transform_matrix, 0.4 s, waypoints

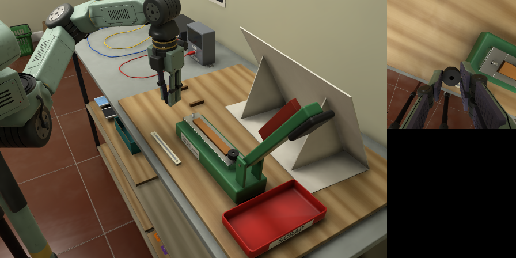R 569 -174 134, 0 0 -100, 2 -100 0, 25. Camera -28 -731 638, 62 49 -61, 60 -80 -3
matrix: 1.000 0.022 -0.001 0.569 0.022 -1.000 0.003 -0.174 -0.001 -0.003 -1.000 0.134; gripper: 0.025

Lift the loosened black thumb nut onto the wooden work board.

matrix: 0.693 -0.721 0.004 0.563 -0.721 -0.693 0.003 -0.127 0.000 -0.005 -1.000 0.095; gripper: 0.022
